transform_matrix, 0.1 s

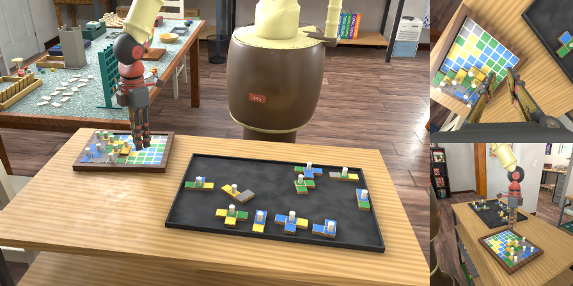R 631 -221 90, 0 0 -100, 45 90 0, 28. Camera 1436 409 668, -78 -37 -51, -43 90 0
matrix: -0.895 0.446 -0.004 0.631 0.446 0.895 -0.001 -0.221 0.003 -0.002 -1.000 0.090; gripper: 0.028

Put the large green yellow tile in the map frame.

matrix: -0.931 0.366 0.002 0.648 0.366 0.931 0.004 -0.168 0.000 0.005 -1.000 0.090
